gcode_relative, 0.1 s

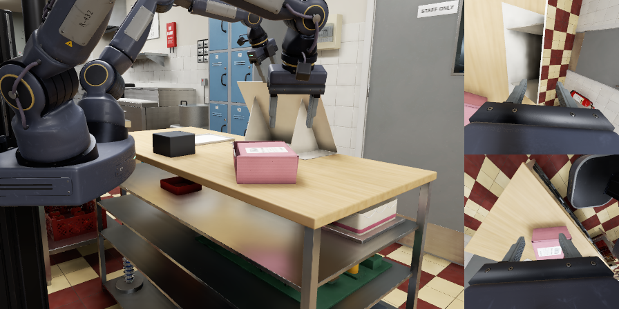R 570 -164 1020, 1 37 -93, -100 3 0, 70. L 617 432 1130, 39 29 -88, 71 52 48, 60. Base. Camera 400 -917 1103, 5 98 -20, 100 -5 1

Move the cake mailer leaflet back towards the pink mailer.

T2 G91 G1 X2.1 Y1.0 Z-4.4
